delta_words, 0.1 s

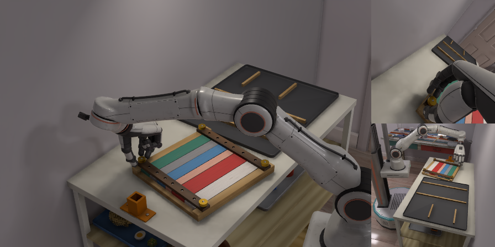R -193 1073 1430, 1 100 3, 53 -4 85, 32, tips 21 40 176, 34 93 178, 9 93 178, -14 58 93, -30 56 82. Base. Camera 1132, -2 55 83, 100 4 0

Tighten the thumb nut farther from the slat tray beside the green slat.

R right 1 up 3 tipaway 0 open 1t499499500i500500500m500500500r500499501l500500502 B500500500
